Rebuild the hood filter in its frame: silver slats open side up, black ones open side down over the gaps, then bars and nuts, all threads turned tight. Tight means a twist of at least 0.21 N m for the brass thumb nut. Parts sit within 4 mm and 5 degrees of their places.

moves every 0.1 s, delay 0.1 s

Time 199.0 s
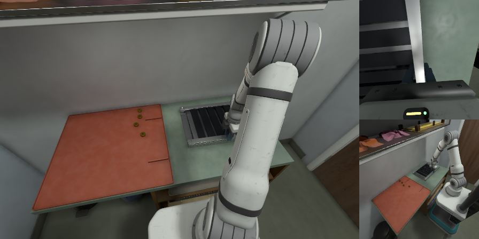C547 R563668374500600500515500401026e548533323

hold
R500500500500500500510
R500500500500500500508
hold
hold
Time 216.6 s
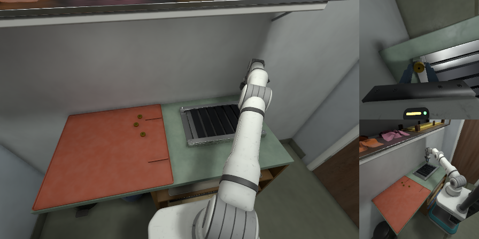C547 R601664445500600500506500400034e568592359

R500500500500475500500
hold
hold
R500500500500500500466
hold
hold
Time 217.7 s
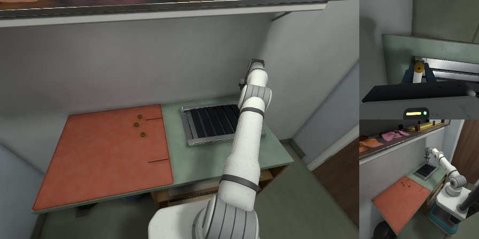C547 R601665445500600499537500407027e568592359

R500500500500552500500
R500500500500558500500
R500500500500559500500
R500500500500559500500
R500500500501559500500
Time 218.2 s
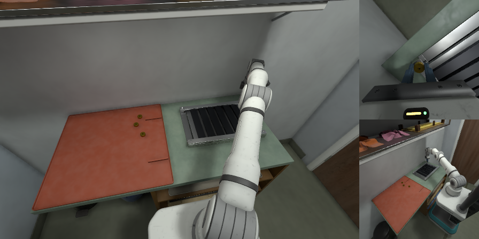C547 R601665445500600500450500413027e568592359

R500500500501559500500
R500500500500559500500
R500500500500559500500
R500500500500559500500
R500500500500559500500
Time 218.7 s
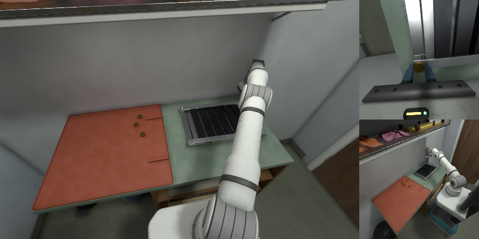C547 R601665445500600500400500497027e568591359

R500500500500559500500
R500500500500558500500
R500500500500559500500
R499500500500559500500
R499500500500559500500
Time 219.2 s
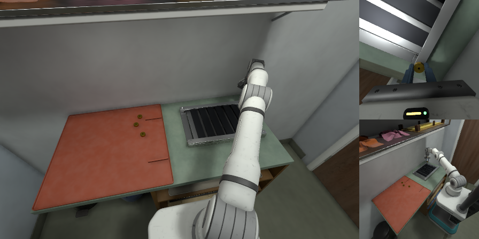C547 R601665445500600500445500584027e568591359

R499500500500559500500
R499500500500559500500
R499500500500559500500
R499500500500559500500
R499500500500559500500
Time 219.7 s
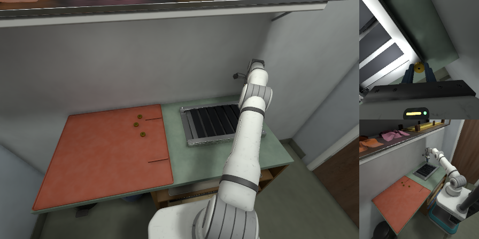C547 R601665445500600500543500590027e568591359

R499500500500559500500
R499500500500558500500
R499500500500558500500
R500500500500559500500
R500500500500547500500
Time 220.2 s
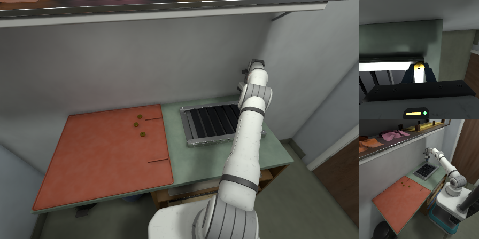C547 R601665445500600500599500512027e568591359

R500499500500525500500
R500499500500508500500
hold
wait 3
R500499500500500500510
R500499500500500500507
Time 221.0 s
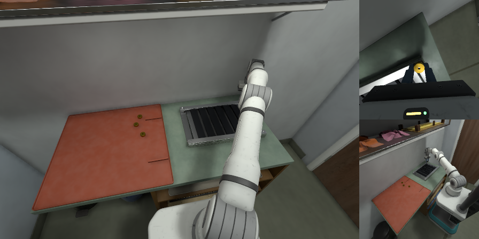C547 R601665445500600500598500479027e568591359

hold
hold
hold
hold
R500500500500487500500
R500500500500465500500
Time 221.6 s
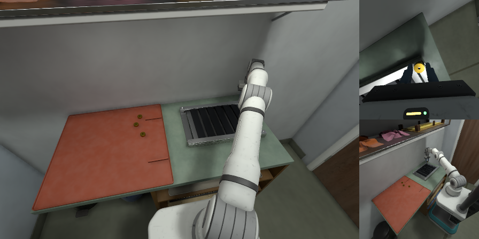C547 R601665445500600500599500484034e568591359

R500500500500448500500
R500500500500442500500
R500500499500441500500
R500500499500440500500
R500499500500440500500
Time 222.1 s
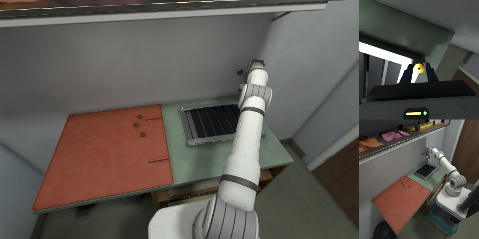C547 R601665445500600500577500564034e568591359

R500499500500440500500
R500500500500440500500
R500500500500440500500
R500499500500441500500
R500499500500441500500
